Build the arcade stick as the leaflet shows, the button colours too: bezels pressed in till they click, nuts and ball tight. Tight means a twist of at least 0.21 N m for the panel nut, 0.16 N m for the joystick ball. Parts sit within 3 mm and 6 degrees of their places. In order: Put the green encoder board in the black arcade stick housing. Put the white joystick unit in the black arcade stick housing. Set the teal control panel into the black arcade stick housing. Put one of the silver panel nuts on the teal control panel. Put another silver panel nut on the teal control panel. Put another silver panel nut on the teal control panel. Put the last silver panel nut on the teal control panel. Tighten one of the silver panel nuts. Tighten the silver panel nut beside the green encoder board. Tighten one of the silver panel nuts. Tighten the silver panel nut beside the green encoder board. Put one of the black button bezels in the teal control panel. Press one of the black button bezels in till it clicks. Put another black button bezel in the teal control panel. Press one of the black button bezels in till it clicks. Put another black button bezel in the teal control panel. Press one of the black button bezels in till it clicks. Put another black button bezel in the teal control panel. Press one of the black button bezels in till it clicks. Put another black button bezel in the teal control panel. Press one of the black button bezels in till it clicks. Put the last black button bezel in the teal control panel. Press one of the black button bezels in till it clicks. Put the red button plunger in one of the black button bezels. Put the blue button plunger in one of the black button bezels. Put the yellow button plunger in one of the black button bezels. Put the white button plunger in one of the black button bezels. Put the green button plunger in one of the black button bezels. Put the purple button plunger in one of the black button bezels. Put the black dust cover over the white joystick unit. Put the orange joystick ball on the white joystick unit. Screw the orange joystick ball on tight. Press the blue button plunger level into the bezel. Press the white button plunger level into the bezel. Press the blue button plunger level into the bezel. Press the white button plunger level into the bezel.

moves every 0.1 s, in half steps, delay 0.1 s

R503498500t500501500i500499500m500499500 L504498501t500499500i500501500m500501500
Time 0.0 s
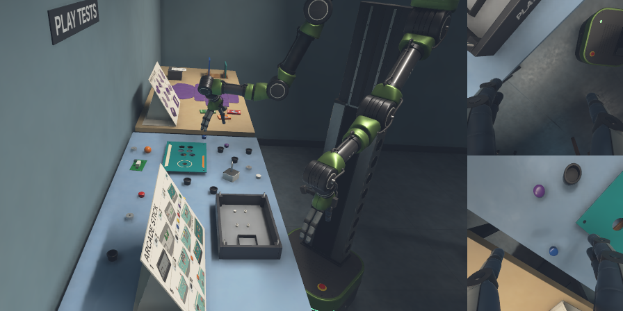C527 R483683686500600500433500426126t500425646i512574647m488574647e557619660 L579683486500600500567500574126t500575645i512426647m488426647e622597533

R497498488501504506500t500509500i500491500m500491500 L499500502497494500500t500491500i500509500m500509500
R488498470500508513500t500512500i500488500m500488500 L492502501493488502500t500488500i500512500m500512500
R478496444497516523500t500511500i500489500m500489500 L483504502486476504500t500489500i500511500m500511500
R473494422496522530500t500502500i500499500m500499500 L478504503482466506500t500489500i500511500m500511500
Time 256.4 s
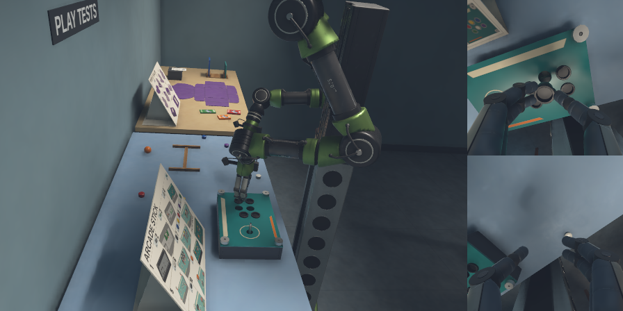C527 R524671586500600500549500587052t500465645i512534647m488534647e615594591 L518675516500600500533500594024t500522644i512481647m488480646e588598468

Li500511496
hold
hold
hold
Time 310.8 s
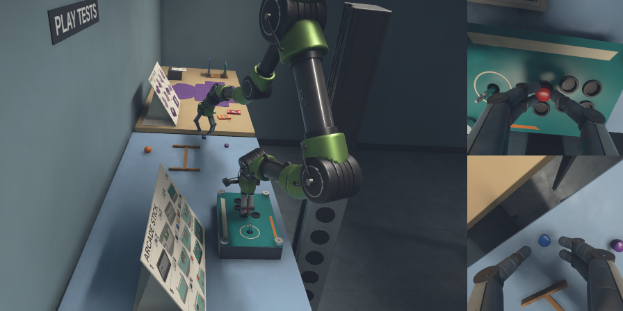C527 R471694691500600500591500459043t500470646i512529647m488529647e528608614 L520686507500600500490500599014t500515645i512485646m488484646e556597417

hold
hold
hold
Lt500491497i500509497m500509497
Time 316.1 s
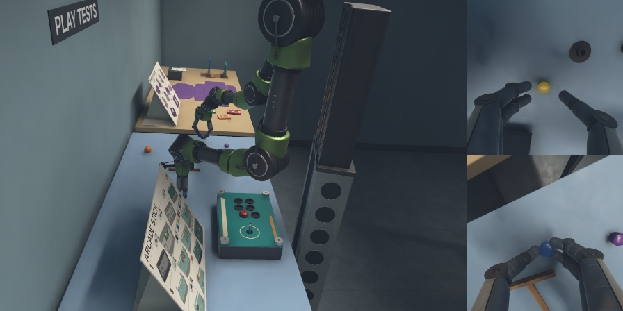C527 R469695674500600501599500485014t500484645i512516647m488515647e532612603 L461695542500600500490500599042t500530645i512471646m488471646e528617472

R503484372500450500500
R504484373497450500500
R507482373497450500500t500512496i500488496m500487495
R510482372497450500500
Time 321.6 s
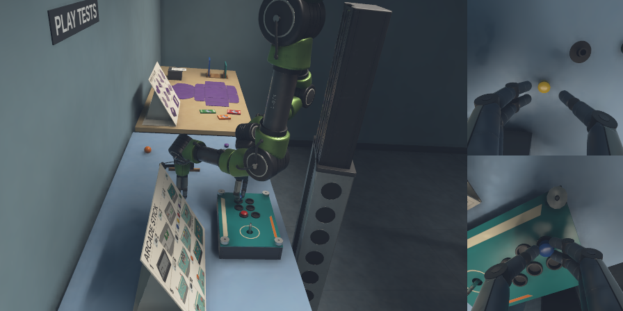C527 R515686527501600500525500597014t500484645i512515647m488515647e572609608 L461695542500600500490500599042t500530645i512471646m488471646e528617472

hold
hold
hold
Rt500507498i500495498m500494498
Rt500501500i500499500m500499500
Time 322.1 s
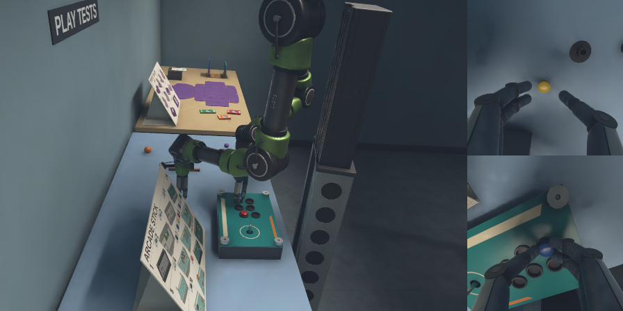C527 R515686527501600500525500597014t500484645i512515647m488515647e572609608 L461695542500600500490500599042t500530645i512471646m488471646e528617472

Rt500499500i500502500m500502500
Rt500497500i500503500m500503500
Rt500497499i500504500m500504500
Rt500495499i500506500m500506500
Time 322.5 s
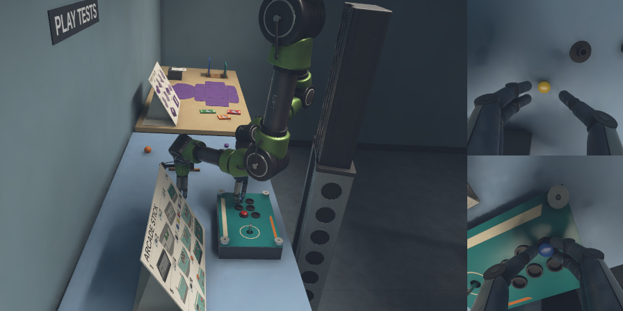C527 R515687527500600500525500597019t500481646i512517646m488516646e572609608 L461695542500600500490500599042t500530645i512471646m488471646e528617472

Rt500497500i500506500m500507500
Rm500507500
Ri500501500m500503500
Rm500500501
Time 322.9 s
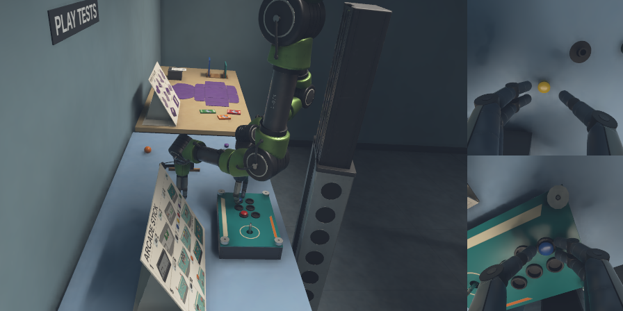C527 R515687527500600500525500597027t500478645i512522646m488523647e572609608 L461695542500600500490500599042t500530645i512471646m488471646e528617472

Rm500498500
hold
Rt500499500
hold
R503496500t500494500i500504500m500504500 L503502500t500496500i500504500m500504500
R503484500t500489500i500507500m500507500 L503516500t500495500m500505500
R502470504t500488500m500507500 L504530501i500504500
R503464525502506501500t500494500 L504538501t500495500i500504500m500505500
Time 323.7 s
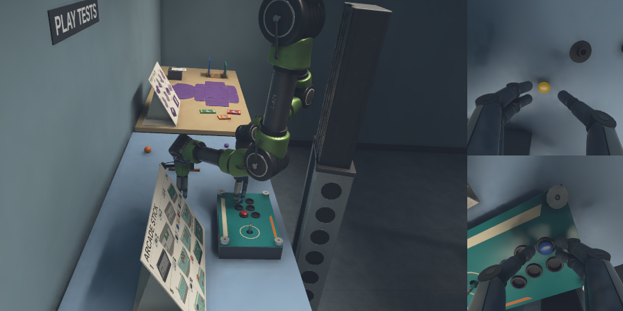C527 R515686527500600500524500597037t500471645i512526646m488526647e573609609 L461696542500600500490500599035t500527645i512474646m488475646e528617472

R505466555502512501500t500500501 L504536501t500496500i500504500m500504500
R508468586500516500500t500503500 L503524500t500495500i500504500m500504500
R509468604500518500500 L503512500499500502500t500496500i500504500m500504500
R511466614500518500500 Lt500496500i500504500m500504500
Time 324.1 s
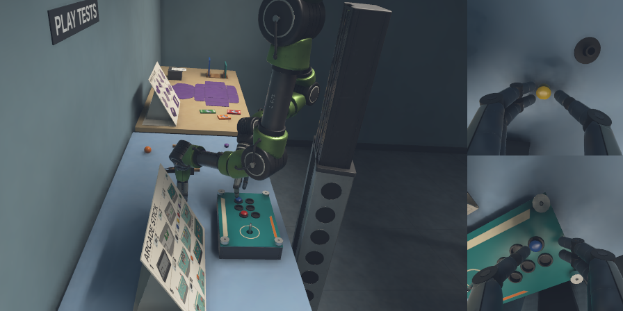C527 R515680536500600500530500595043t500469646i512529646m488529647e584604611 L461702542500600500490500599026t500522645i512478646m488479646e526617473

R511466614502518501500 Lt500496500i500504500m500504500
R510468606502518501500 Lt500496500i500504500m500504500
R508470596502516501500 Lt500496500i500504500m500504500
R508476580500516500500 Lt500501500i500504500m500505500
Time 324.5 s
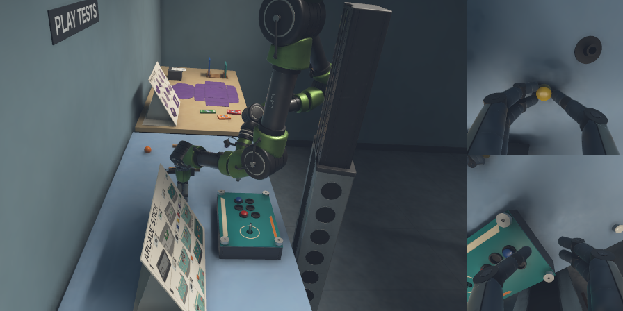C527 R517675555500600500540500592042t500470645i512529646m488529647e605596594 L462702542500600500490500599018t500518645i512482646m488483647e527617473

R506480566500516500500 Lt500497499i500502499m500502499
R505486545500514500500 Lt500492497i500505498m500505498
R502492527 Lt500485494i500508497m500507497
Li500509497m500509497
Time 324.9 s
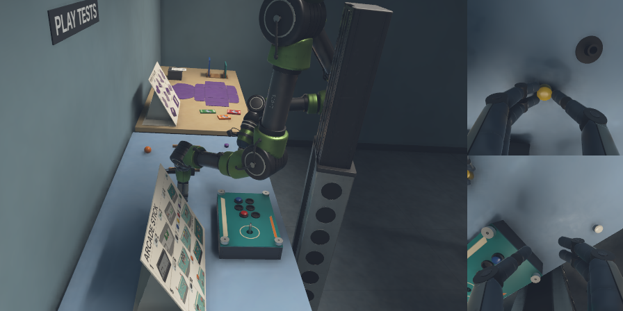C527 R518672564500600499547501588042t500470645i512529646m488529647e609594574 L462702542500600500490500599017t500518645i512483646m488485646e527617473

Lt500487495i500510497m500510497
R502500501 Li500511496
hold
L501496498m500510496
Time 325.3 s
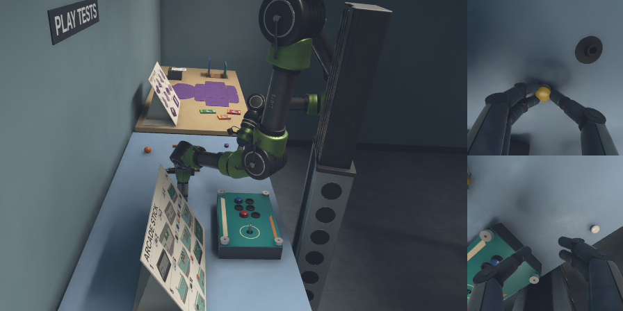C527 R518671566500600499548501588042t500470645i512529646m488529647e609594571 L462702542500600500490500599014t500515644i512483646m488485646e527617473

L501482498
L504464498
L519444492
L541432481
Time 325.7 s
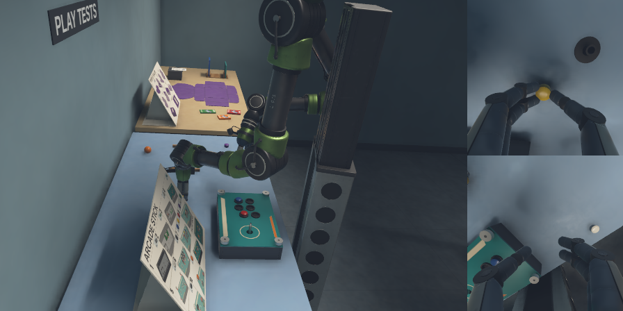C527 R518671566500600500548500588042t500470645i512529646m488529647e609594571 L462698542499600500490500599014t500515644i512483646m488485646e528617472

L568424470
L588422460
L603430454
L611440450
